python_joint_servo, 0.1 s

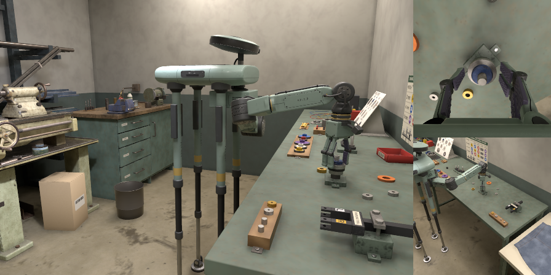R joints 90 107 -78 88 107 -102 -134, 613 -368 939, 0 0 -100, -70 -71 0, 72. Torso joints 573. Base. Camera 560 -1507 1241, -36 91 -20, 93 36 0
arm.servo_j([1.565, 1.862, -1.368, 1.531, 1.859, -1.780, -2.336])
arm.gripper.move(0.072)
torso.move(0.573)
base.move(0.000, 0.000, 0.000)

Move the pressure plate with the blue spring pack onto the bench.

arm.gripper.move(0.047)
